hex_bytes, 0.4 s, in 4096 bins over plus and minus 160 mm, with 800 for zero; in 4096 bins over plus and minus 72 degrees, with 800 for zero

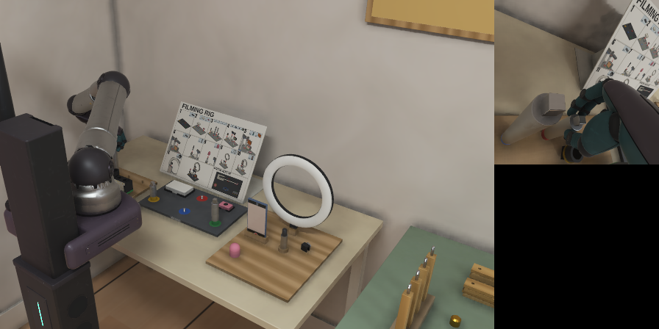R -509 919 1829, 0 100 0, 89 0 45, 17, tips 16 30 124, 24 62 125, 6 61 125, -10 40 61, -21 39 56. Base. Camera 1781, 1 47 88, 100 -2 0

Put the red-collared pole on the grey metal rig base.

7FF805711800800800FA280080080080080080080080080080280A7CA7F980E7D2800800800
